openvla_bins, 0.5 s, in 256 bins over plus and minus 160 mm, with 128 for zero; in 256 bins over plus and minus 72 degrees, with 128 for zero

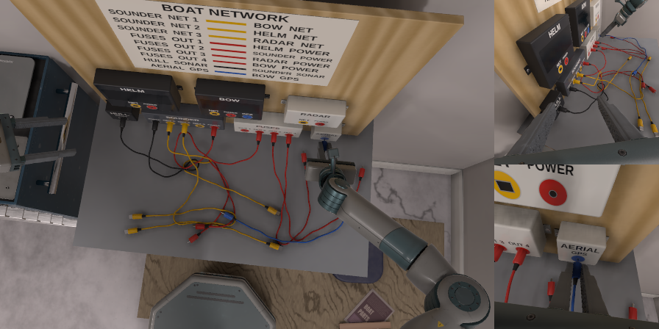R 231 -51 1219, 6 -49 87, 100 10 -1, 15. L -462 -71 1041, 76 -15 64, 35 92 -20, 77. Base. Camera 1271, 0 -21 -98

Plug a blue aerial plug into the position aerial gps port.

129 122 129 128 128 128 0 128 128 128 128 128 128 154 128 128 128
